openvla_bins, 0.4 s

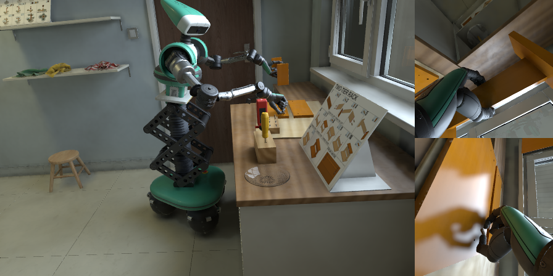R 427 -138 1724, 58 82 -6, 56 -34 76, 6, tips 17 32 106, 18 63 108, 7 44 74, -10 40 66, -22 39 60. L 498 -474 2079, 100 -9 -4, -10 -92 -37, 54, tips 15 -12 124, 24 -81 126, 7 -81 126, -10 -43 56, -22 -42 51. Base. Camera 1291, -9 -93 -36

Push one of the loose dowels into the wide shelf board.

128 129 128 128 128 128 1 128 132 128 128 123 128 128 128 128 128 128 128 128 128 128 128 128 128 128 128 128 104 128 128 128 128 128 128 128 128 128 128 128 128 128 128 128 128 128 128
